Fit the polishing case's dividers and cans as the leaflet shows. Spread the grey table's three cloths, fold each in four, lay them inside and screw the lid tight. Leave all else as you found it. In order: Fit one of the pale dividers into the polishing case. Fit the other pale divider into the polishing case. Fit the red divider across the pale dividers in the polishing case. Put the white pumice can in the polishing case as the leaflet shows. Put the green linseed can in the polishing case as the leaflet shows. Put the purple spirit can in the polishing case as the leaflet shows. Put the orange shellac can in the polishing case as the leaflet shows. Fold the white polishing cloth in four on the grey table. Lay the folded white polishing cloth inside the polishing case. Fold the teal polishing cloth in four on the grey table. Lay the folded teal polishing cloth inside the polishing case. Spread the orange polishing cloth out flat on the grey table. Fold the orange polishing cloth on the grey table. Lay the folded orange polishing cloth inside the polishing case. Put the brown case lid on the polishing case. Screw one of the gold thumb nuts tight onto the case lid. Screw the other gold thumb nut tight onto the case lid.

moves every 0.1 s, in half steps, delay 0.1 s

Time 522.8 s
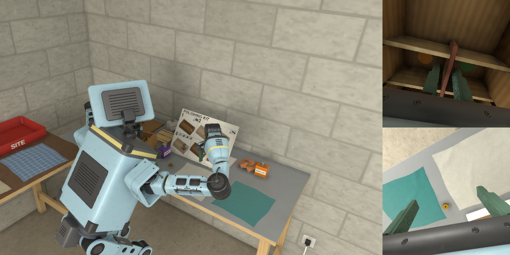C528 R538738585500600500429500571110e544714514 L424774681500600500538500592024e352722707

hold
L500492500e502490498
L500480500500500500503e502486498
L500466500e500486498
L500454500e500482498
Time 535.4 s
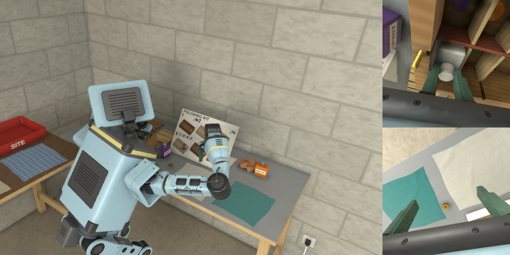C528 R538738585500600500429500571110e544714514 L442762687513594532408500538026e368709708

L500500500498500500505
hold
L500500500
hold
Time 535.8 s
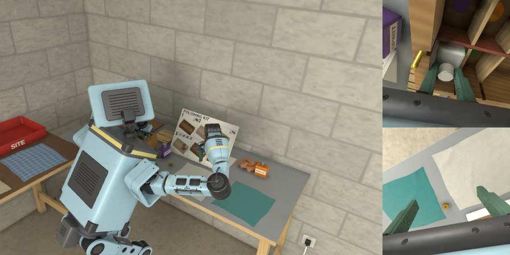C528 R538738585500600500429500571110e544714514 L442762687513594531408500538031e367709708

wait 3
L500494500
L500484500
L500474500
L500464500500500500503e494478494
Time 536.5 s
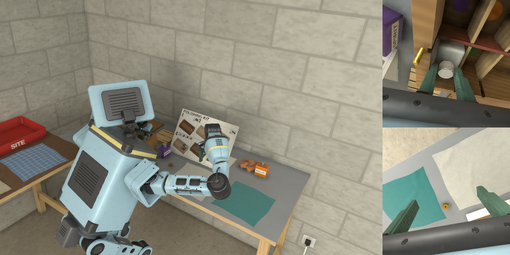C528 R538738585500600500429500571110e544714514 L442759687514594531408501538031e367708707

L500454500
L500450498500502500500
L502456496500506502500
L504464492500512504500
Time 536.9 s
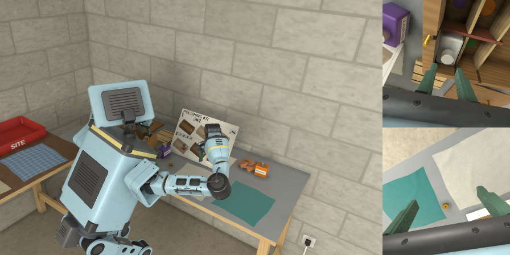C528 R538738585500600500429500571110e544714514 L442749687514594531408500540034e367703706

L508476486500518504500
L510488482498524504503
L511496478498530506500
L513500476498532508500
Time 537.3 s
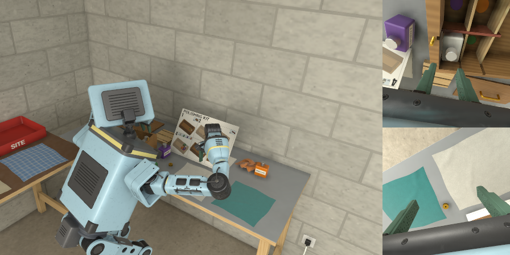C528 R538738585500600500429500571110e544714514 L444746682516595527419497558037e369702706

L513502474498532508500e514494500
L513502474498534508500e518494498
L513502474498534508500e518496500
L513502476496534508504e518500500
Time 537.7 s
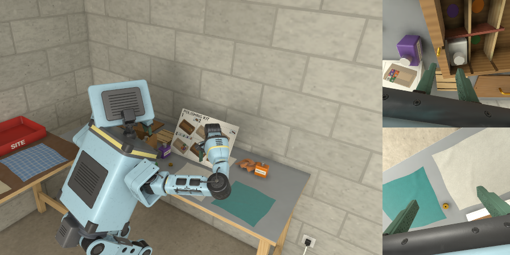C528 R538738585500600500429500571110e544714514 L447746677516596522434493575037e373701706

L513502474496534508500e518500500
L513502474498532506500
L513502476498532506500
L513502476498534508500
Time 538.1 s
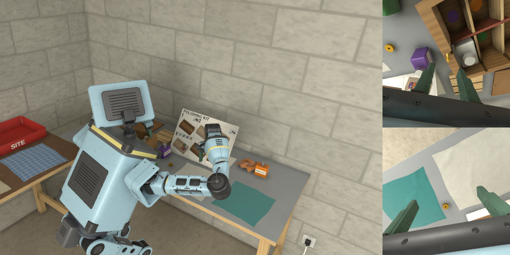C528 R538738585500600500429500571110e544714514 L450746671515598515459492591041e377701706

L513502474498534508500
L511502474498534508504
L511502476498532508500
L513502476498532508503
